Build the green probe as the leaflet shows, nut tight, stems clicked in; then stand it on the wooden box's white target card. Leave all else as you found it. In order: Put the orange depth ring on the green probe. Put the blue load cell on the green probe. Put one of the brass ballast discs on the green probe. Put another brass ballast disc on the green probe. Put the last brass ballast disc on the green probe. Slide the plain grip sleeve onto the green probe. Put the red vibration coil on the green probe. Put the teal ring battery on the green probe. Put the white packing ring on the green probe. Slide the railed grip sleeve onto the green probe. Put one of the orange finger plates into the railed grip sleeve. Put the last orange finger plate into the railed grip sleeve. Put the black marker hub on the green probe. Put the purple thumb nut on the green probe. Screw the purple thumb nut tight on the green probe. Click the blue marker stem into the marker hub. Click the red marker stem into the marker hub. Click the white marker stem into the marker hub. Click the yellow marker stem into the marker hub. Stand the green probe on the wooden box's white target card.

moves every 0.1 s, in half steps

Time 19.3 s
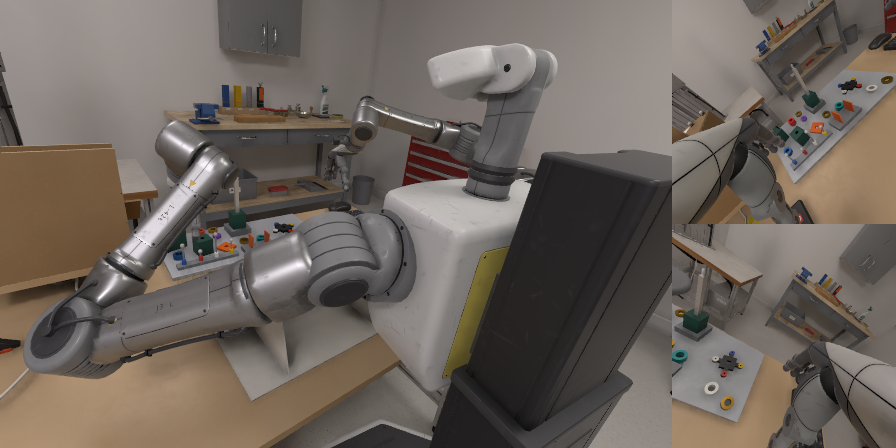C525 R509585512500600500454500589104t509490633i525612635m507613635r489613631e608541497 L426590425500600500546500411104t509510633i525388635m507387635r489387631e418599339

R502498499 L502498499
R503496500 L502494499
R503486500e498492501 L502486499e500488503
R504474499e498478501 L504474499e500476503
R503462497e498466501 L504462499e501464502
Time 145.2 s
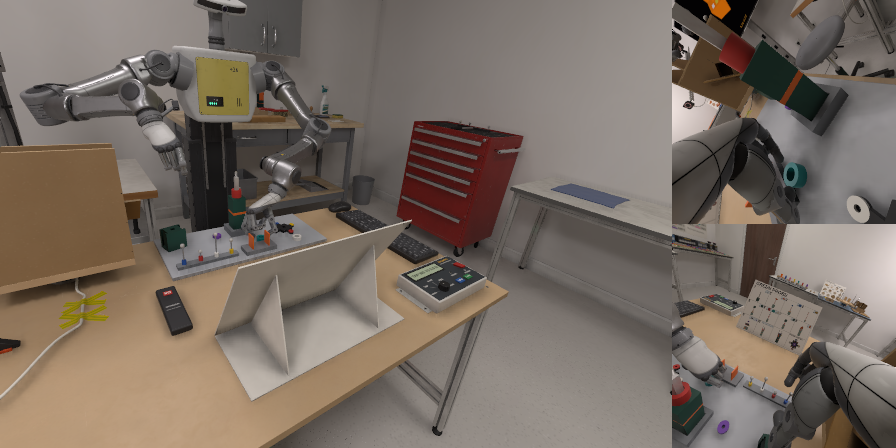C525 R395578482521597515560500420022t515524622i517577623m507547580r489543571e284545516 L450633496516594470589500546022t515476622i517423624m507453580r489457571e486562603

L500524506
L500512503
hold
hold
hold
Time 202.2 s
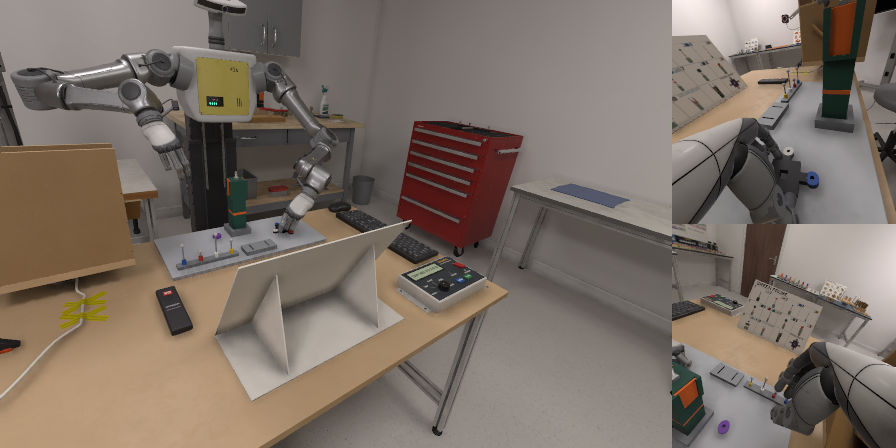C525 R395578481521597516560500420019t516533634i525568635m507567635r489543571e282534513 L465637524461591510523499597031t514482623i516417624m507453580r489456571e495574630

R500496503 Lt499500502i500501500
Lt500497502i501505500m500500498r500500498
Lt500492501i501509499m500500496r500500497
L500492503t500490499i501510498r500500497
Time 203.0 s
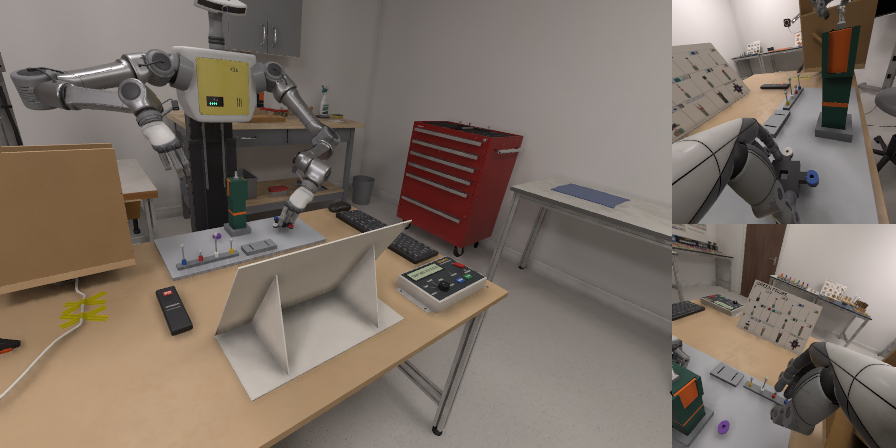C525 R395578481521597516560500420019t516533634i525568635m507567635r489543571e282533513 L464629524461592508521500598029t514481624i516419624m507453573r489456565e497573632

L473420505501476502500t500491498m500500497r500499497
L461414504501468502500t500491498i502509497m500500497r500499497
L457408505500464500500t500491498m500500497
L454406505498462501500t500490497i502511497m500499498r500499498
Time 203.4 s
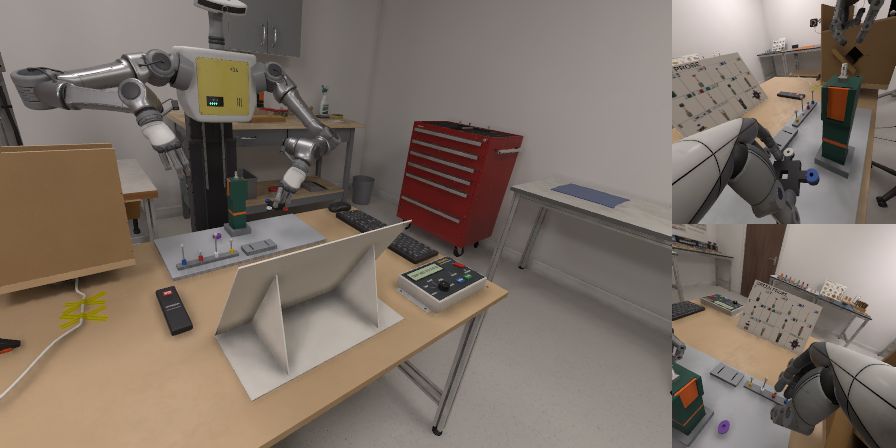C525 R395578482521597516560500420019t516533634i525568635m507567635r489543571e282533513 L458614524460592501501500600027t515479623i517419624m507453570r489455562e497574636

L454406505498462501500t500491497m500499498
L454408505500462500500t500491497m500499499r500499499
L453408506500462500500t500491498m500499499r500499499
L454406505501462502500t500491498
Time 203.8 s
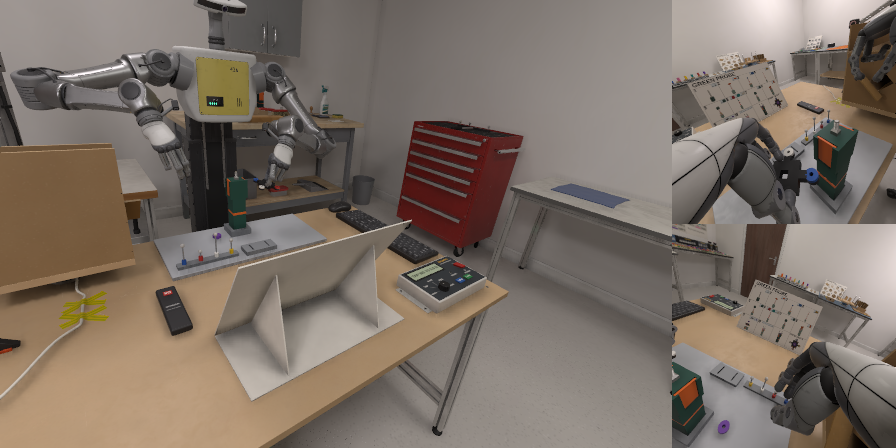C525 R395578481521597516560500420019t516533634i525568635m507567635r489543571e282533513 L448595525461591489474501596028t515480622i517419624m507452568r489454561e492578634

L453406503501462502500t500490498
L453408503502464499500t500490498
L451408504502464499500t500491498e466482419
L452416501502462499500t500491498e462476414
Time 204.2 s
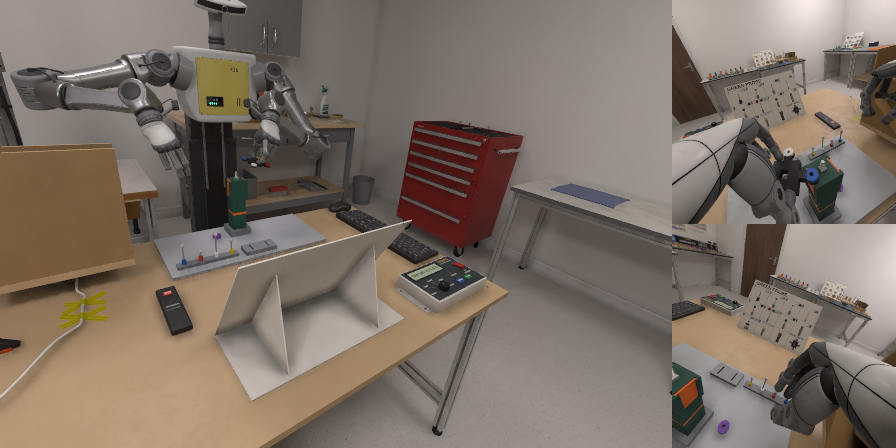C525 R395578481521597516560500420019t516533634i525568635m507567635r489543571e282534513 L438574525465591477446500584028t515480622i517419624m507451568r489454560e486578621

L455432496502462499500t500491498
L459462485503464500500t500490498e453478425
L461494472503464500500t500490498e462476436
L466522463502462499500t500490498e473472447
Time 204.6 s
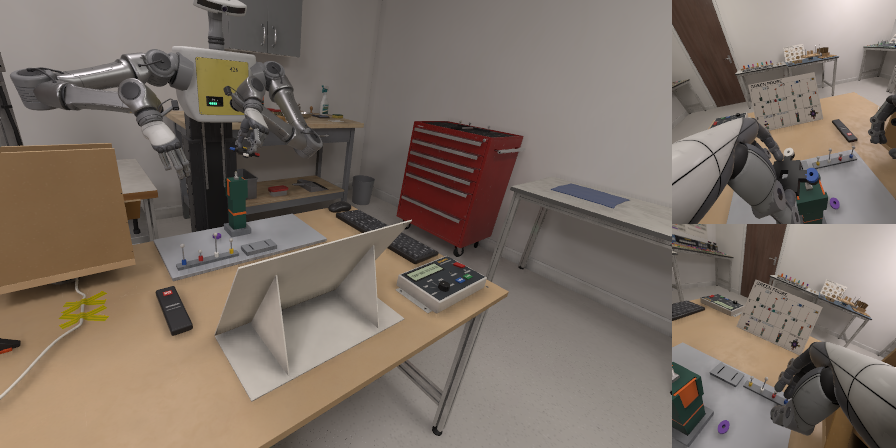C525 R395578481521597516560500420019t516533634i525568635m507567635r489543571e282534513 L430568520472591470426499567028t515480622i517419624m507451568r489454560e477573606

L471540459502464499500t500491498e481468453
L475548464500470500500t500491498e489468462
L482546473500478500500t500491498e497474474
L491534486500486500500t500490498e500482484
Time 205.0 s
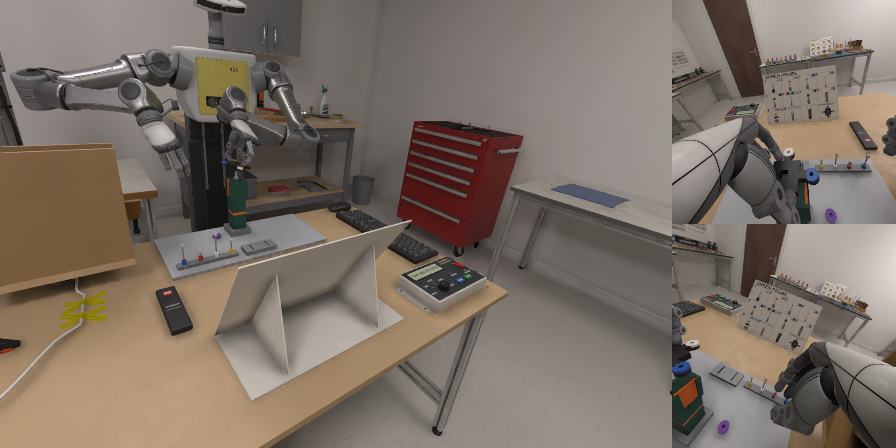C525 R395578481521597516560500420019t516533634i525568635m507567635r489543571e282534513 L426577513478591465414499552028t515480622i517420624m507451568r489454560e474568598

L497514497t500490498
L500502503t500490498i501511496
Lt500491498
Lt500491498
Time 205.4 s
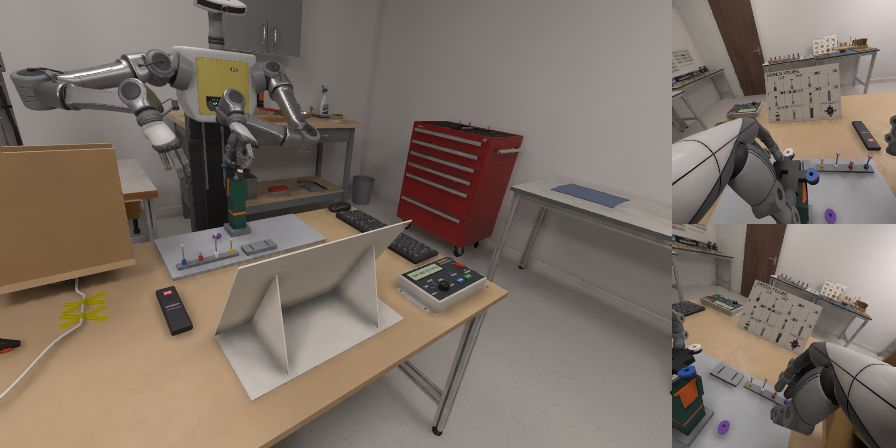C525 R395578482521597516560500420019t516533634i525568635m507567635r489543571e282534513 L426579512479591465413499549028t515480622i517420624m507451568r489454560e474567598

L500498503502500496500t500490498
L497498503502496490500t500490498i502510497e497478481
L496496501506494485500t500490498e497462469
L494494502509494479500t500490498e498448460
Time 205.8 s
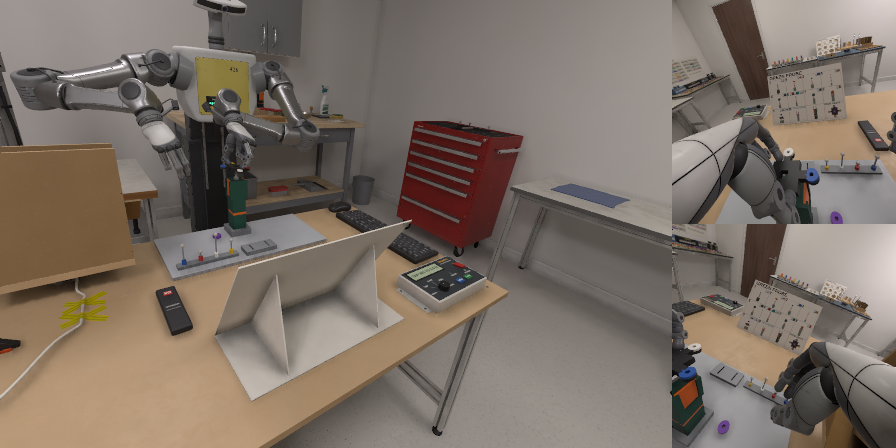C525 R395578481521597516560500420019t516533634i525568635m507567635r489543571e282533513 L426579512487594467412505547028t515480622i517420624m507451568r489454560e474563595

L495496504509494479500t500490498e493450461
L497496503509494482500t500490498e493456467
L500496503505494488500t500490498
L500496503t500490498
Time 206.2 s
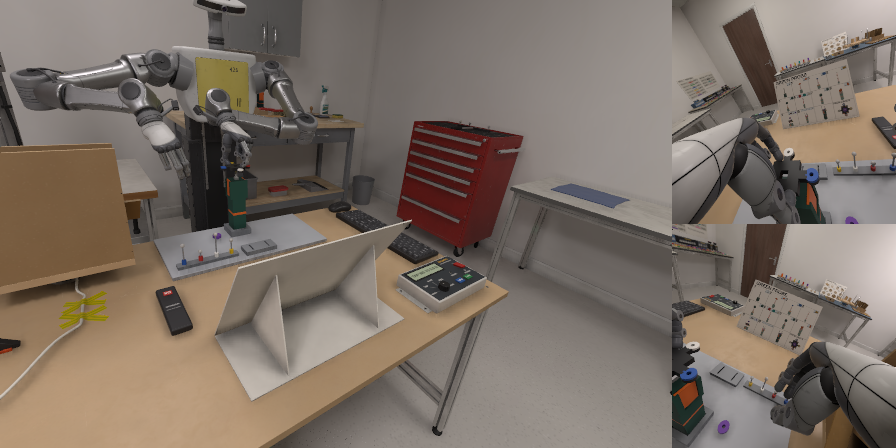C525 R395578481521597516560500420019t516533634i525568635m507567635r489543571e282534513 L426579512499596471411512544028t515480622i517420624m507451568r489454560e473555588

Lt500490498
Lt500490498
Lt500490498
L500502503t500490498e504492499
L501510502501502502500t500490498e507490499
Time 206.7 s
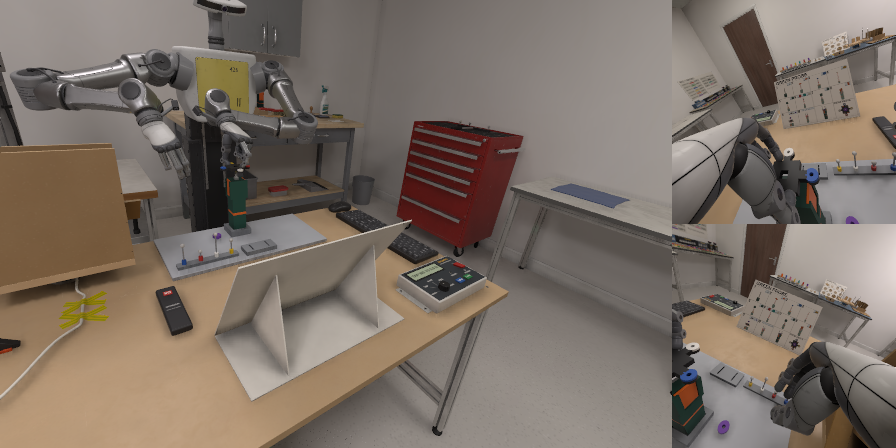C525 R395578481521597516560500420019t516533634i525568635m507567635r489543571e282534513 L425579512499596471411512544028t515480622i517420624m507451568r489454560e473554588

L501516502t500490498e510490499
L501520502501500502500t500490498e507490499
L500520503t500490498e506488498
L500518503t500490498e506488498
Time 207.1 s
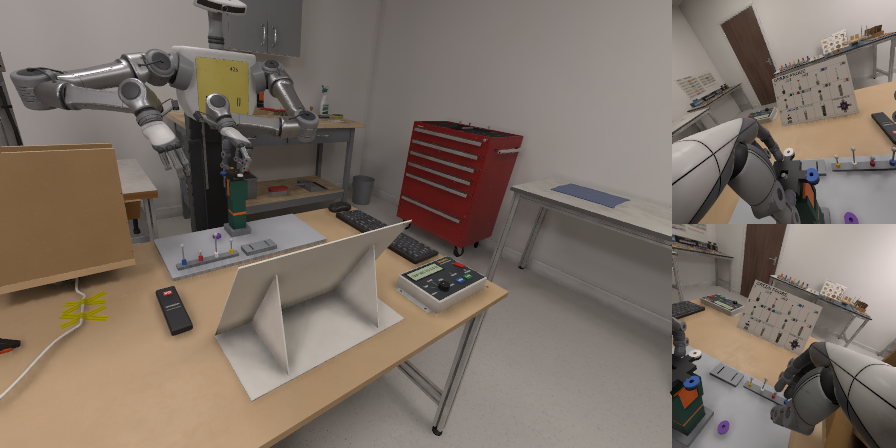C525 R395578481521597516560500420019t516533634i525568635m507567635r489543571e282533513 L425584512499596472411511544028t515480622i517420624m507451568r489454560e474552588

L501518504t500490498e509490498
L501516502t500490498e506488498
L501514502t500490498e504492499
Lt500490498e502494499
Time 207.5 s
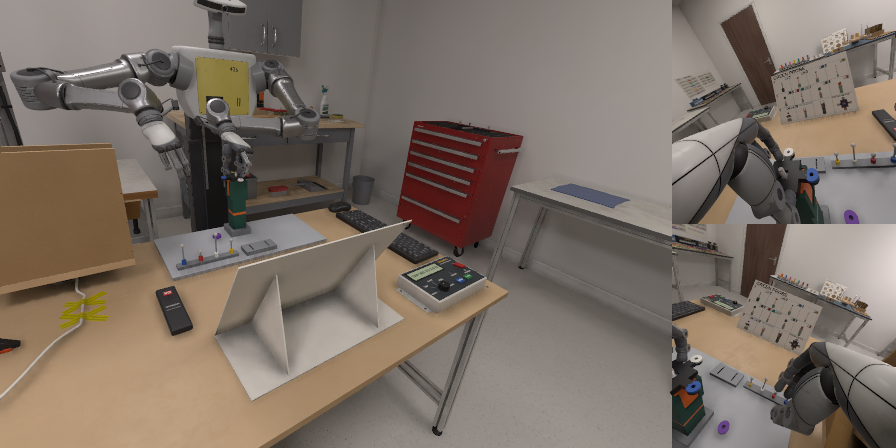C525 R395578481521597516560500420019t516533634i525568635m507567635r489543571e282533513 L426588512499596472411511544028t515480622i517420624m507451568r489454560e476550587

Lt500490498
Lt500490498
Lt500490498
Rt500499500i500502501 Lt500490498
Rt498490502i499513503m499493496 Lt500490498
Rt496475502i498529503m499481475 Lt500490498
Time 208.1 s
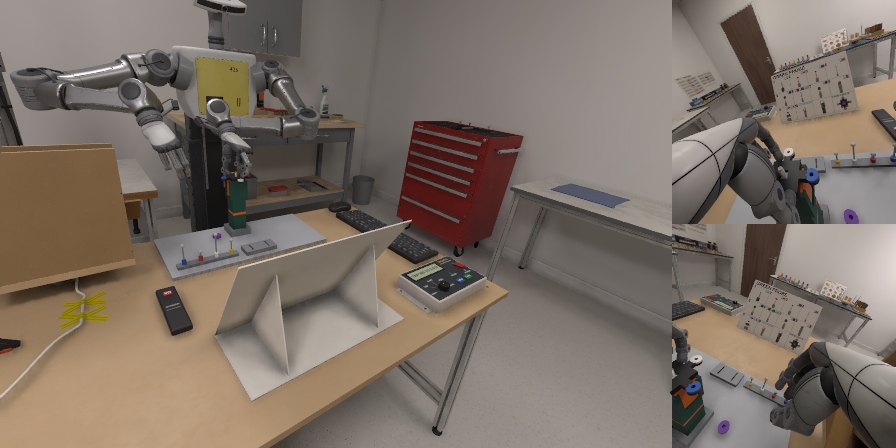C525 R395578481521597516560500420026t515527636i525576638m506563632r489543571e282533513 L426588512498596472411511544028t515480622i517420624m507451568r489454560e476550587

Rt494464499i494536499m500481458 Lt500490498
Rt495468497i495530496m501488458 Lt500490498
Ri493516496m501498472 Lt500490498
Rt499492498 Lt500490498
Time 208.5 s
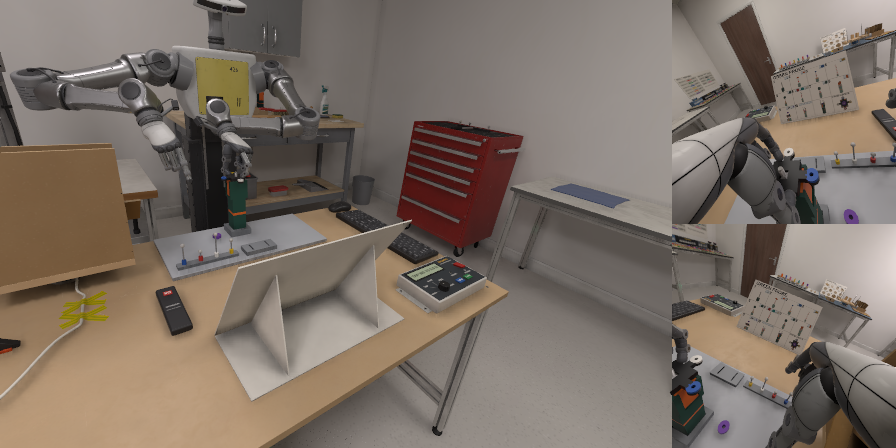C525 R395578481521597516560500420070t509492634i519611635m506546586r489543571e282533513 L426588512498596472411511544028t515480622i517420624m507451568r489454560e476550587

Lt500490498
Rm500501498 Lt500490498
R502504506498500501500t501505501i500496501 Lt500495499i500505498
R506518508497498503500t501508501i500493501 L500496503t500501500i500501500e503488495
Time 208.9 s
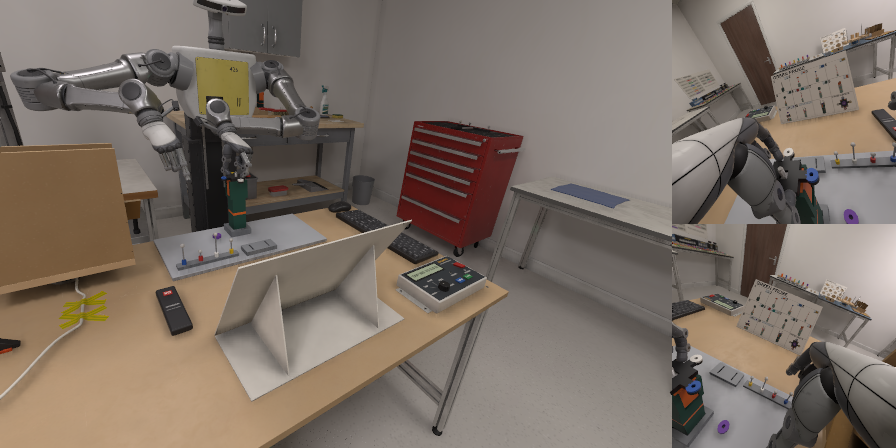C525 R395578482521597515560500420070t509492633i516609635m507547580r489543571e282534513 L426588512498596472411511544029t515480622i517420624m507451568r489454560e476550587

R512532511497496505500t502511500i500491500 Li500499500e506478492
R516542513495494507500t502510500i500495499 Lt500501500e506476492
R518548516495494507500t502509499i500496498 L503490503t500501501i500498500e508474494
R518552516494494505500t502509496i500495499 L501484504t500502502e506472492
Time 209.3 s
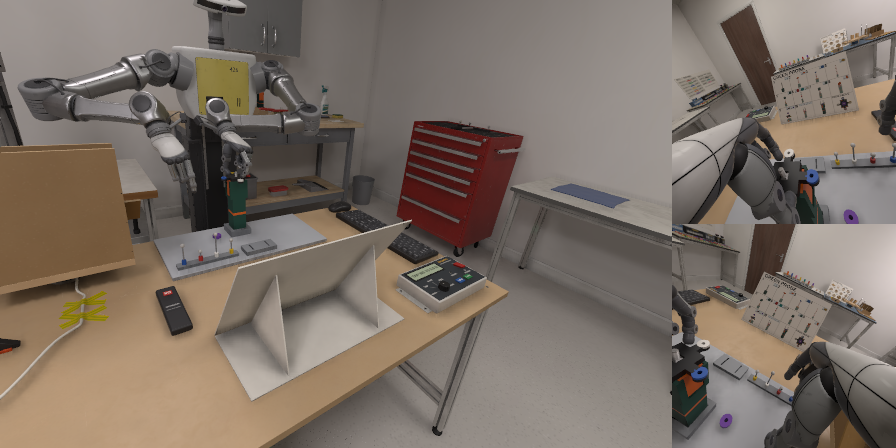C525 R399588484515598513563500423050t511506634i516598635m507547580r489543571e286540513 L426587512499596472411511544031t514482623i517418624m507451568r489454560e477545586

R517554517492494506500t502510492i500493496 L504470507t499504504i500495503m500500501r500500501e512462493
R518554519494494508500t503510490i500491493 L507458518i500495504m500501506r500502505e520458496
R520554517494494508500t502510492i500490490 L530456530500506503500m500502508r500501506e545464517
R520556517492494506500t502510496i500490492 L560470541498514507500m500502508r500501506e581478552
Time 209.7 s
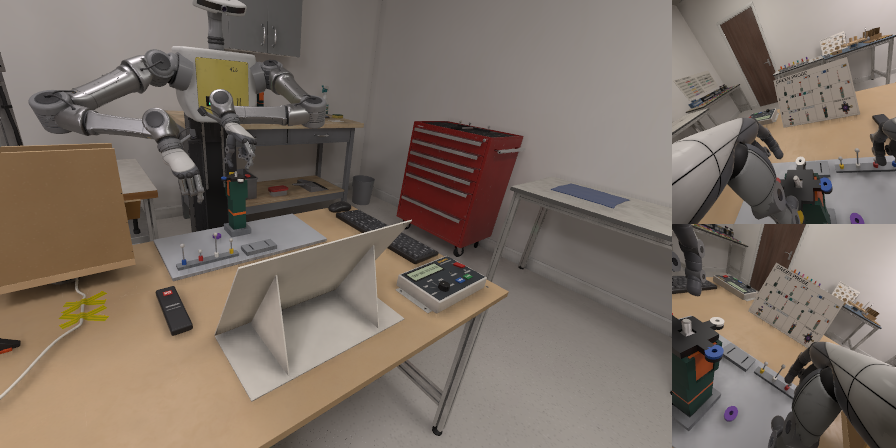C525 R402598486511599510566500425032t514518624i516587628m507547580r489543571e291549513 L428580515498596472412511545036t513485626i517413628m507453573r489455564e482538586

R521556519492494506500i500490495 L588486549496522508500i499501500m500500506r500501506e607488587
R520554517492494506500t499498503i500500501 L602498553496528511500e618490615
R520554517492494506500t499499501i500497499m500500499r500500499 L607504553496532511500m500499503r500501503e613500638
R517554517492494506500t499494500i500497499m500500501r500500501 L609504552496532514500
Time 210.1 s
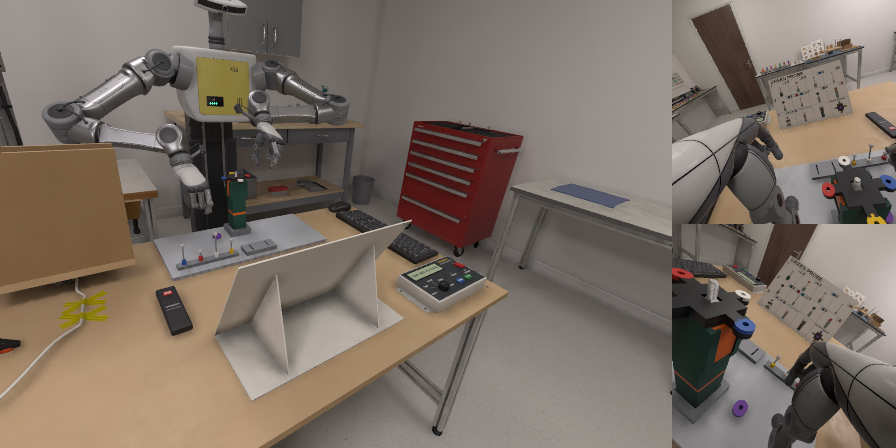C525 R406612489505600505570500429026t515521624i517579624m507547580r489543571e296557515 L449579526484594471423506563036t513485626i516414628m507453580r489456571e504536608

R516552516492494506500t500500498i500499499m500500501r500500501 L606506552496532514500m500500501r500500501
R514548514494494505500t500501498i500498500r500500501 L605506550497530513500e572474648
R515540511495496504500t500503499i500498500e524522504 L594504544499526511500e553466628
R512530511495496504500t500504500 L578504537498522510500e534466599
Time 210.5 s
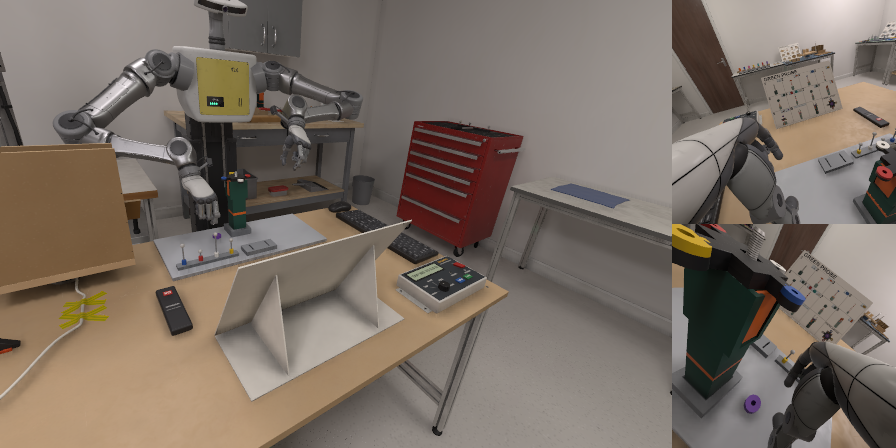C525 R409621492501600502572500431025t515521622i517577624m507547581r489543572e301563517 L467580534472593474435501576036t513485626i516414628m507453580r489456571e519532637

R506518508t500502500r500500499 L552502524498516507500e520478567
R502510506t500506499i501493498m500500498r500500498 L524500513
Rt500502500i500499500m500500499r500500499 L505498503
Rt500503499i500498499
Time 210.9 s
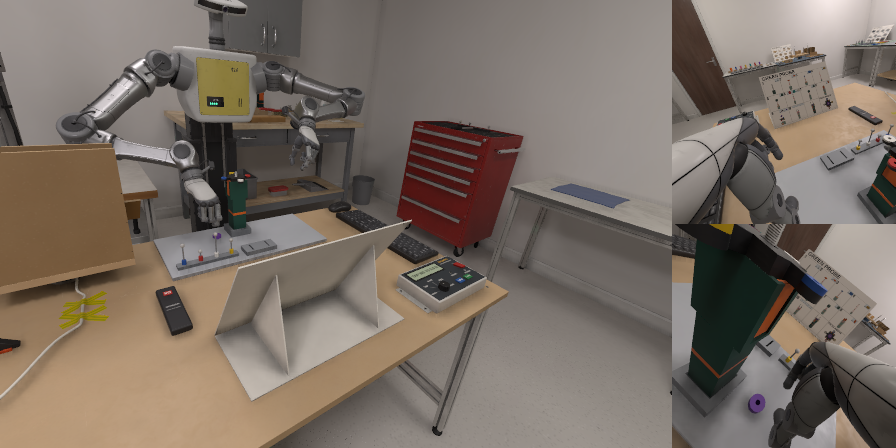C525 R410623492500600500573500432018t516526622i518573623m507547579r489543570e302565517 L473581537467591476440500580036t513485626i516414628m507453580r489456571e522529646

Rt500500501i500503501m500500501r500500501
hold
R500500503
R505512506
R510526512t500500499
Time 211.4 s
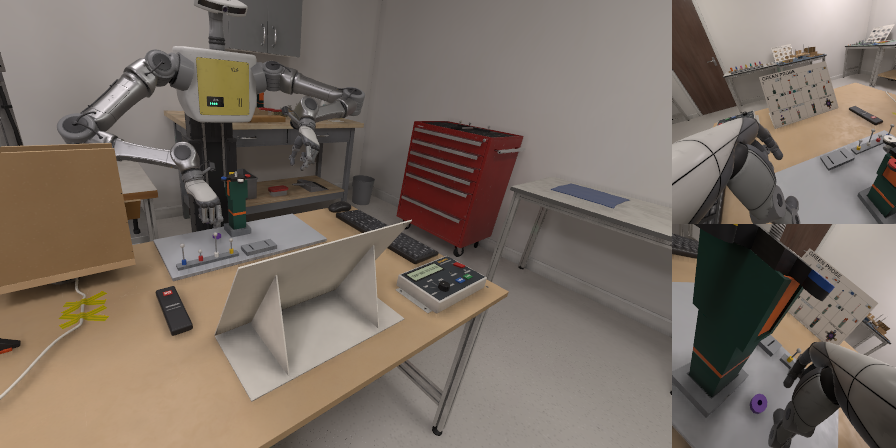C525 R410625493500600500573500432019t516526623i518575624m507547580r489543571e303566517 L473581537468591476440500580036t513485626i516414628m507453580r489456571e522529646

R514534517
R513536518
R509534514
R505532509
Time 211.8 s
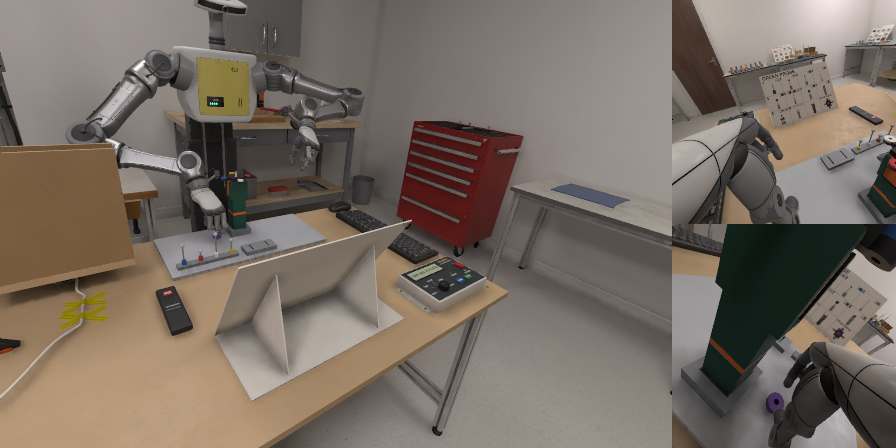C525 R413632495500600500573500432019t516526622i518575624m507547580r489543571e306571520 L473581537468591476440500580036t513485626i516414628m507453580r489456571e522529646

R501528504
R500524503
R500514503
hold
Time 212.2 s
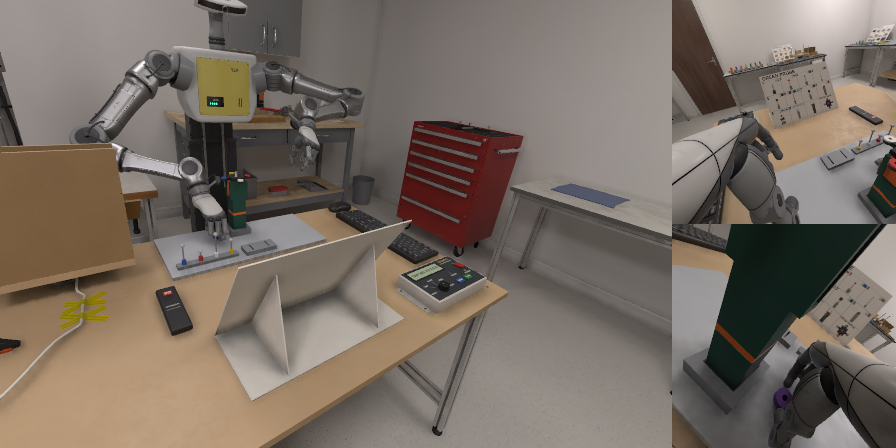C525 R413637496500600500573500432019t516526622i518575624m507547580r489543571e306574522 L473581537468591476440500580036t513485626i516414628m507453580r489456571e522529646

hold
hold
Rt500503500i500496500
Rt501504500i500495500
Rt501504500i500495500
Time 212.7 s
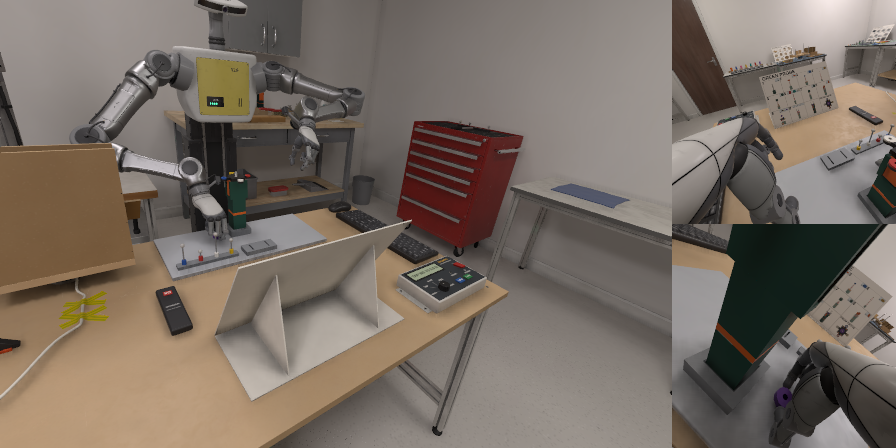C525 R413637496500600500573500432014t516529622i518572624m507547580r489543571e306574522 L473581537468591476440500580036t513485626i516414628m507453580r489456571e522529646

Rt501504500i501495500
Rt500501500i500498499
Rt500503499i501496498m500500499r500500499
Rt500506498i501493497m500500496r500500497
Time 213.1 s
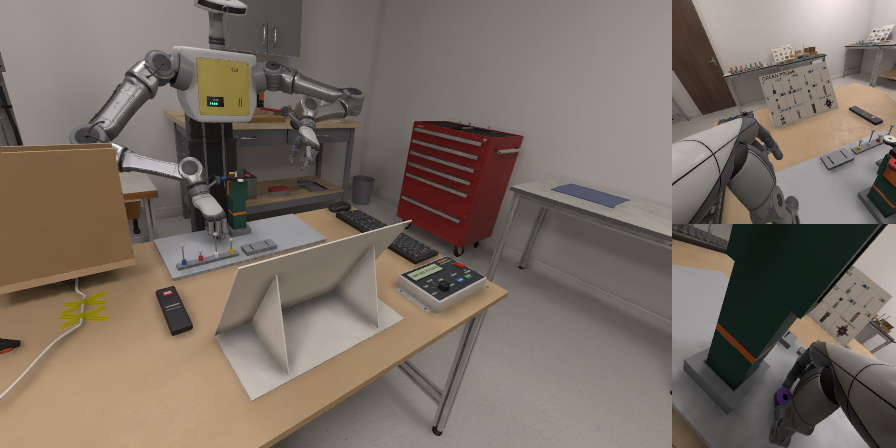C525 R413637496500600500573500432013t516530622i518570623m507547579r489543571e306574522 L473581537468591476440500580036t513485626i516414628m507453580r489456571e522529646

Rt500507498
R500492500t501508499i501493498m500500497r500500497
R500480500t500506499i500494498m500500497r500500497
R498464501t500503500i500497499m500500497r500500497
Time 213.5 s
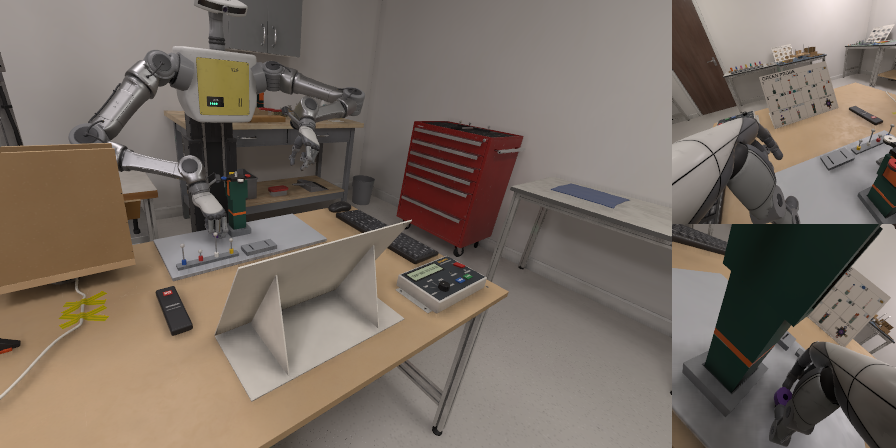C525 R413635496500600500573500432012t516530622i518570623m507547575r489543567e306573522 L473581537468591476440500580036t513485626i516414628m507453580r489456571e522529646

R498448501m500500497r500500497e500472479
R501428502m500500497r500501498
R500408500
R498394501m500500499r500501499
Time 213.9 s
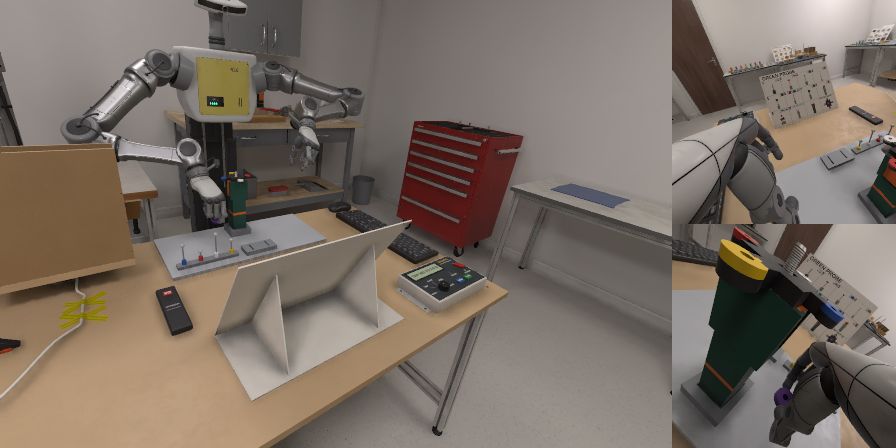C525 R413622496501600500573499432013t516530622i518570624m507547571r489544564e305567517 L473581537468591476440500580036t513485626i516414628m507453580r489456571e522529646

R498388501t500504499i501496499r500501499
R500386503t500505498i501495498m500501499r500501498e508440462
R500386503t500506498i501494498m500501498r500501498e509434461
R503384503t500507498i501493497m500501498r500501498
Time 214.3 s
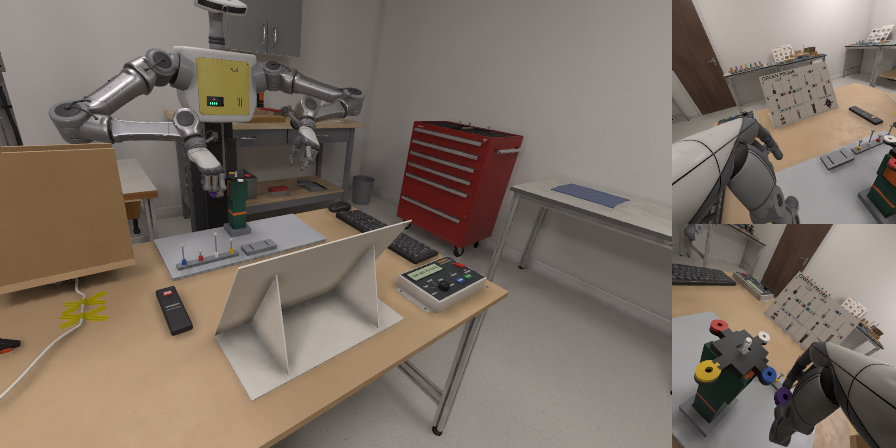C525 R413596496501600500573499432012t516530622i518570623m507548570r489546562e305555510 L473581537468591476440500580036t513485626i516414628m507453580r489456571e522529646

R505386506t500507498m500500498
R518400524501502502500t500507498r500501499
R538424549t500507499i501493498m500500499
R554454567500504500500t500507499
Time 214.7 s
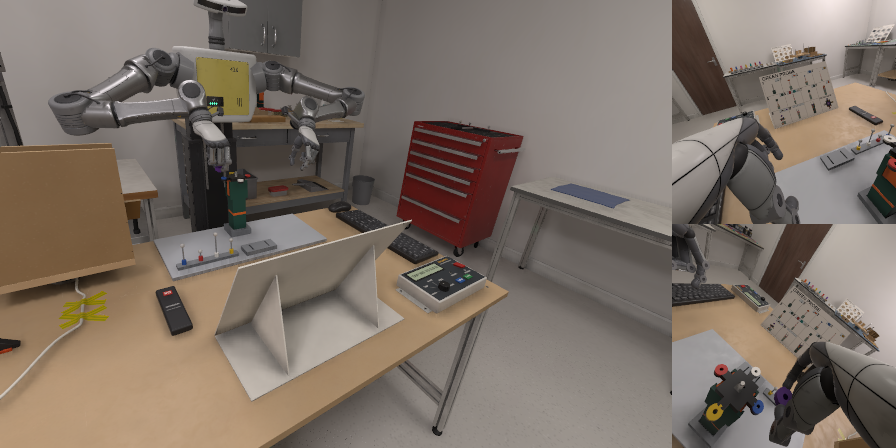C525 R418578502501600500572500431012t516531622i518570623m507548568r489547561e311547505 L473581537468591476440500580036t513485626i516414628m507453580r489456571e522529646

R558480569500504500500
R545498556
R527512535
R510514518500502500500
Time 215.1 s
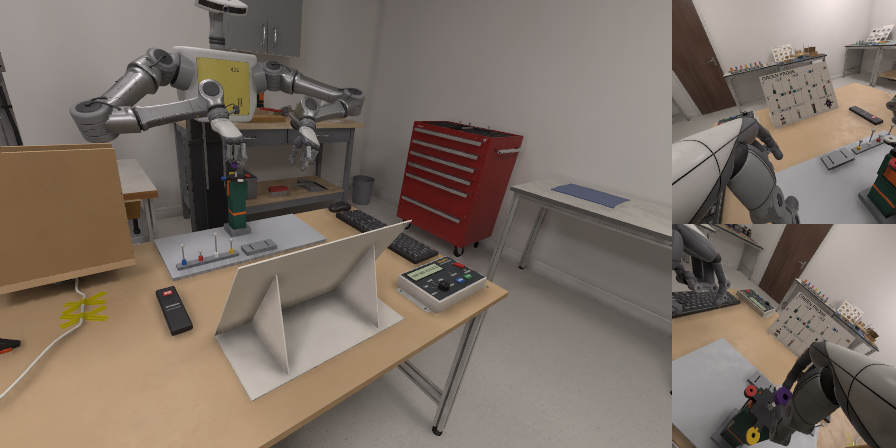C525 R426579512500600500571500430012t516531622i518570624m507548568r489547561e325551504 L474581537467591476440500580036t513485626i516414628m507453580r489456571e522529646

hold
R500500503500500500500
hold
hold
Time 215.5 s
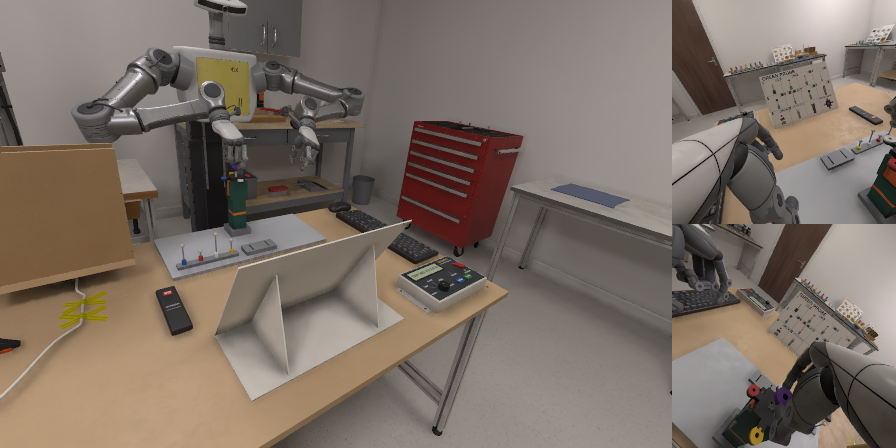C525 R427579512500600500571500429012t516531622i518570624m507548568r489547561e326552504 L473581537468591476440500580036t513485626i516414628m507453580r489456571e522529646

R497506503
R495512504500500497500
R495516504
R497514503
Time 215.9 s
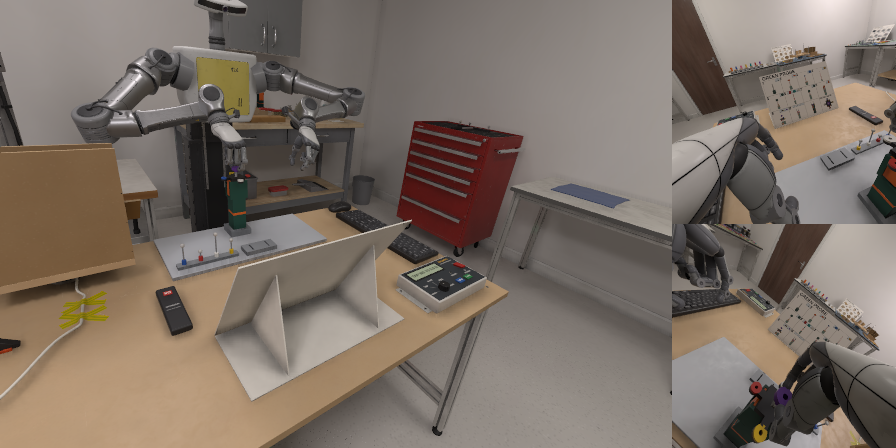C525 R426582512501600500571499429012t516531622i518570624m507548568r489547561e324554505 L473581537467591476440500580036t513485626i516414628m507453580r489456571e522529646

R498514501
R498512501
R498506501
R498502501499500498500
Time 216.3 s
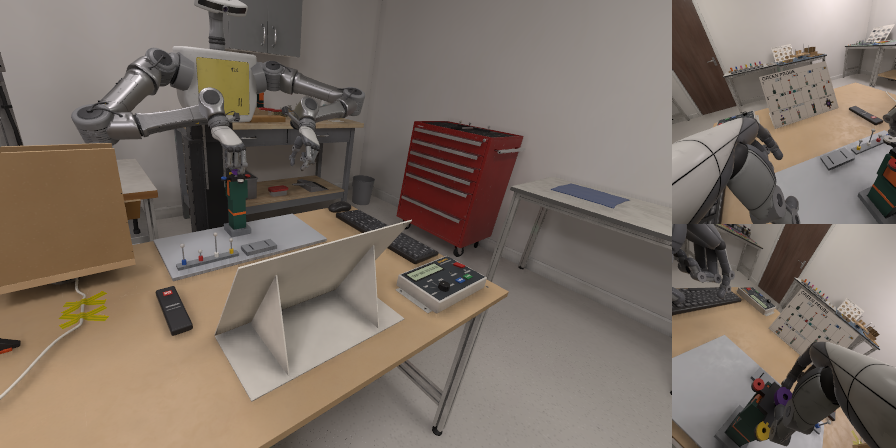C525 R426584512502600500571499429012t516531622i518570624m507548568r489547561e324555506 L473581537468591476440500580036t513485626i516414628m507453580r489456571e522529646

hold
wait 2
R498496501t500505498i501495498 Lt500498498i500501498
Rt500502499i500498499 L494498500t501495496i500505496
Rt500499500i500501500 L474496488503502495500t502492496i501508496
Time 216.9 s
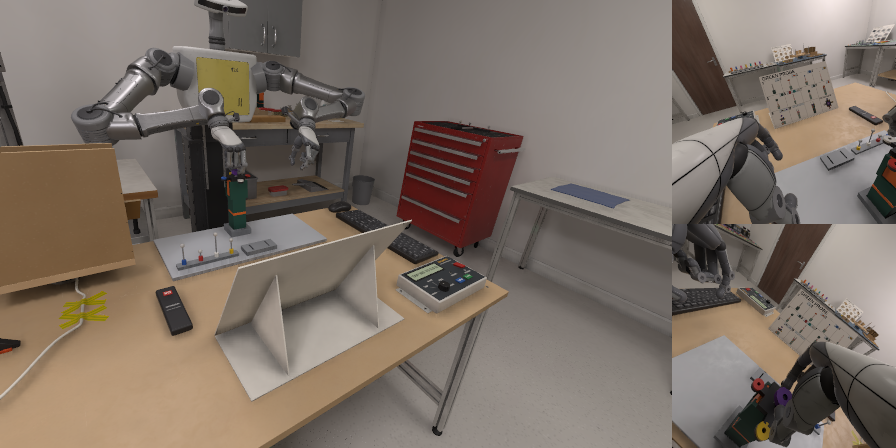C525 R426584512502600500571498429013t516530622i518570624m507548568r489547561e323556506 L473581537468592476440500580031t514482624i516417625m507453580r489456571e522529646

R500494503e503490495 L450494474508504491500t502491498i501504498
R498486501t500499500i500501500 L427492462511506485500i500503499
R496478498t500499500i500501500 L413490455511506483500t500498501i500501500e463486382
R491464492t500497500i500503500 L406490453512508480500t499505502i501504499m500500499r500500499
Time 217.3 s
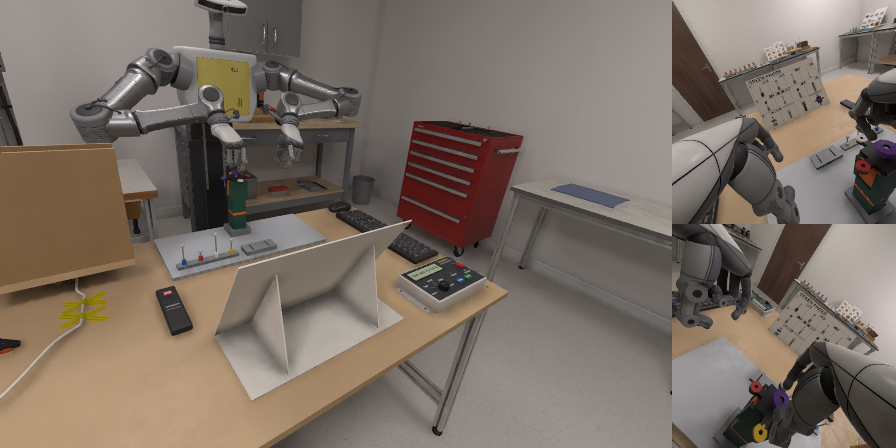C525 R426581512502600500571498429015t516528622i518572624m507548568r489547561e324553505 L458580529476596484443500582022t515476623i517421623m507453580r489456571e517528628

R480454483502500499500i499504500m500499504r500498504 L405488455513508481500t499506499i500501500m500501500r500501500
R457462461506504495500m500498508r500499506 L405490455513508481500t500501499i500502500m500500501
R436480439511508491500m500498508r500499506 L406490453512508480500m500500501r500500501e426476384
R420498423514510488500m500500507r500499505 L407490455512508480500t501494500e419472391
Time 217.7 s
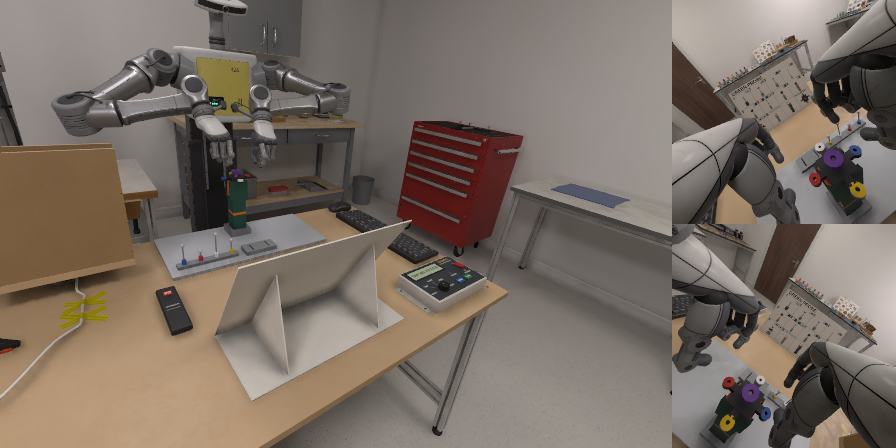C525 R417575503506600505568499427019t516526622i517576624m507546576r489545567e313548504 L440578520489599494448500586024t515478622i517424623m507453581r489457571e504524603

R416506419514510486500r500498504 L412490457510506481500t500496499i500503499m500500499r500499500e415474402
R415508420513512484500m500501503r500499503 L425490466508506485500t500499500i500501500e424478422
R421508425511512485500r500499502 L443494475505504488500t500499500
R434506437511510488500 L471494488502502493500
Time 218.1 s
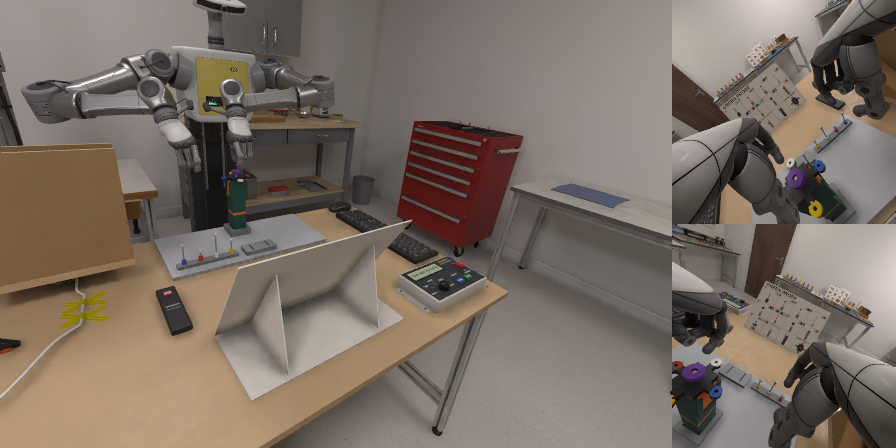C525 R402577488516598512563500422019t516526622i517576624m507547580r489544570e290541511 L427577513499600500451500587020t515475622i517425623m507453580r489456571e489519587

R450504453508508491500
R474502475503504495500 L503498503m500500501
L501498504
hold
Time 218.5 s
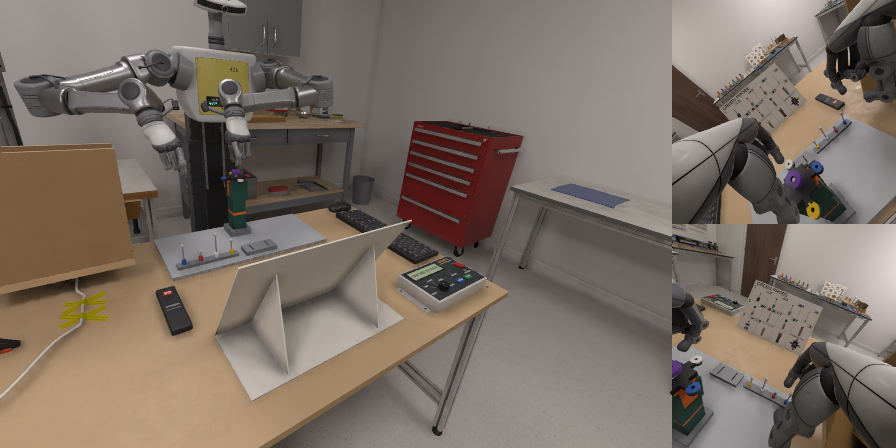C525 R396578481521597516560500420019t516526622i517576624m507547580r489543571e283538514 L426577512500600500451500587019t516474622i517425623m507453581r489456571e488519586

hold
hold
R500498503
hold
R501498504
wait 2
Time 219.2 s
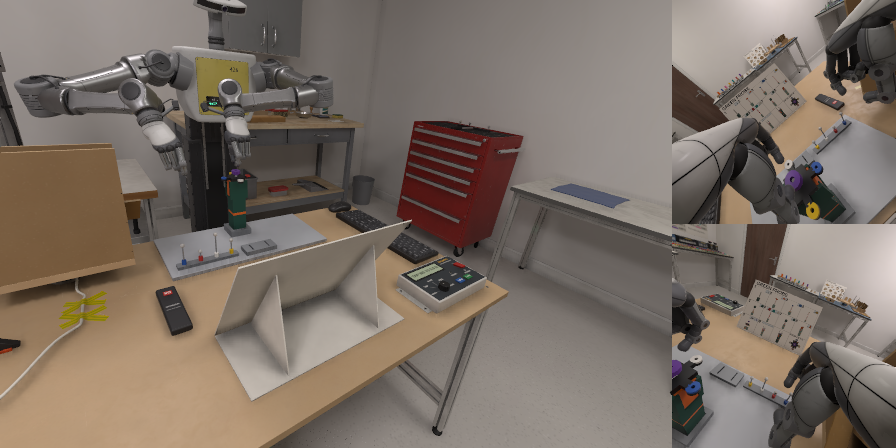C525 R395578482521597515560500420019t516526622i517576624m507547580r489543571e283539514 L426577512500600500451500587019t516474622i517425623m507453581r489456571e488519586

hold
L500508503t500499500
R500498503 L500518503
L500524503
L503524503
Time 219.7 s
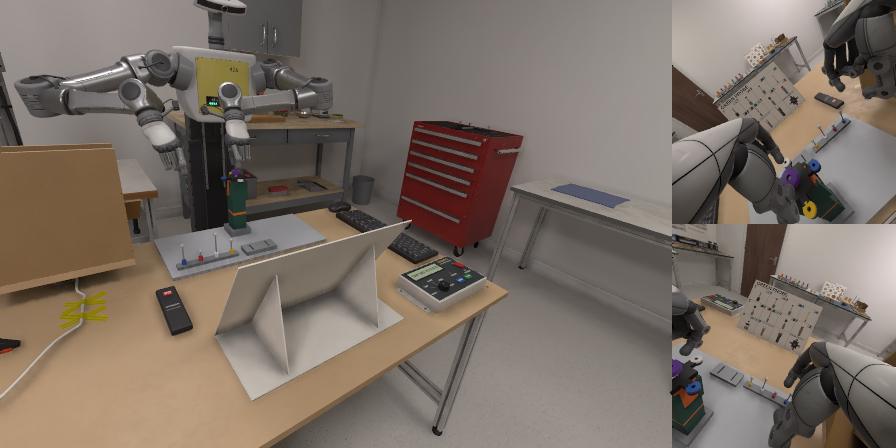C525 R395578482520597515560500420019t516526622i517576624m507547580r489543571e283539514 L426580512500600500451500587019t516474622i517425623m507453581r489456571e487521586

L503522503
L500520503
L500512503500502500500
hold
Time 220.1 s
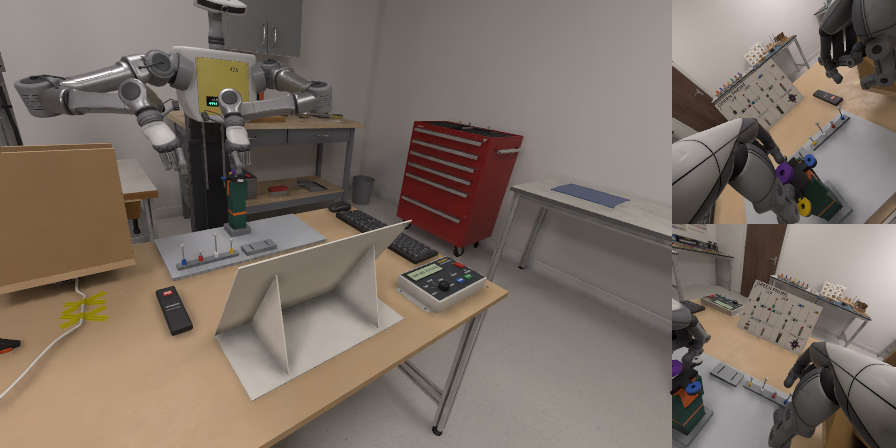C525 R395578482520597515560500420019t516526622i517576624m507547580r489543571e283539514 L426585512500600500452500588018t516473622i517425623m507453581r489456571e487524586

L500498503500500500500
L500498503
Lt500498500i500501500
L500498503500502500500t501495500i501504500
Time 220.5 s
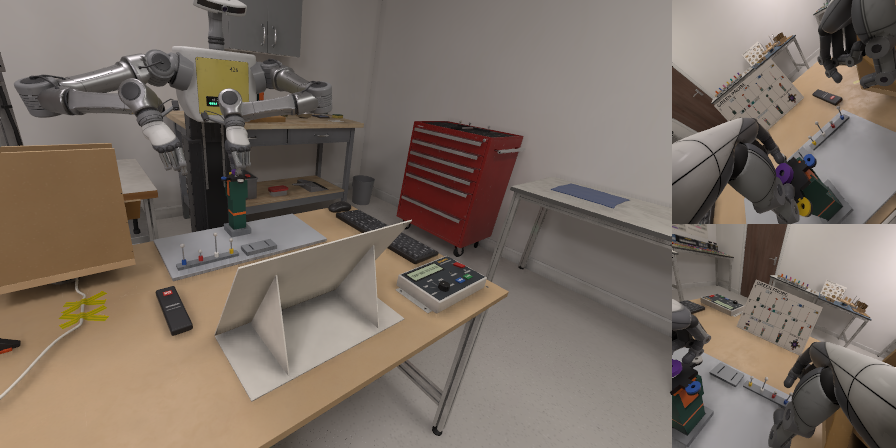C525 R395578482520597515560500420019t516526622i517576624m507547580r489543571e283539514 L426585512500600500452500588018t516473622i517425623m507453581r489456571e487524586

L501498504500504500500t501495500
L501498504500508500500t501495500i501504500
L501498502500520500500t500498500i500502500
L501498502500556500500t500497499i500503499m500500499e535480526
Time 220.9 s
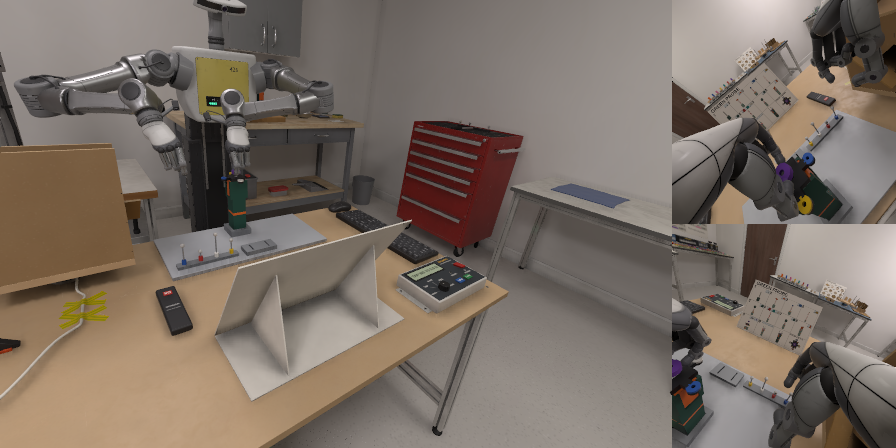C525 R395578482521597515560500420019t516526622i517576624m507547580r489543571e283539514 L426585512500600500458500591012t516469623i518428624m507453581r489456571e488524587

L503498503500592500500t501493498i501507498m500500497r500500497
L504498505498614501500t500490497i501509496m500500496e558458548
L504498505500616503500t500491498r500500497
R500498503 L503496503500600503500t500491498i501509497m500500497r500500497
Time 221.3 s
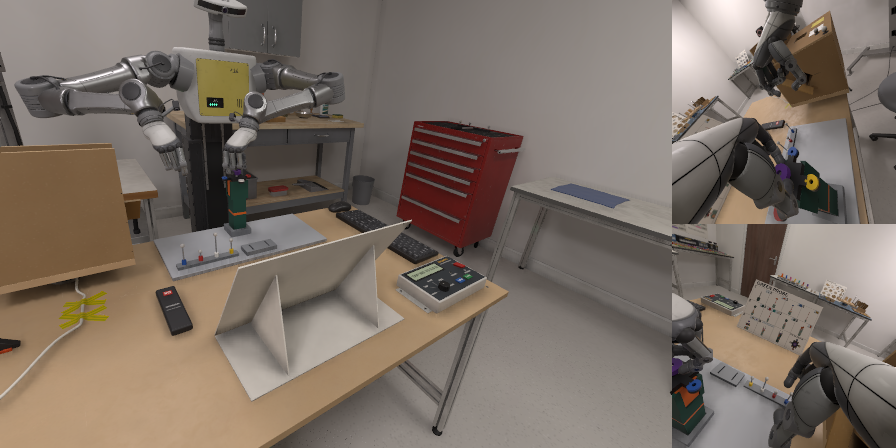C525 R396578482520597515560500420019t516526622i517576624m507547580r489543571e283539514 L426585513501600501537499593010t517467622i518430622m507453577r489456568e498515595

L500496500500582503500t500491498m500500497r500500497e494412492
L498496501500572503500t500491497m500500497r500500497
L503496500500568503500t500491497m500500497r500499497
L501498502500564503500t500491498m500500497r500499497e483498486
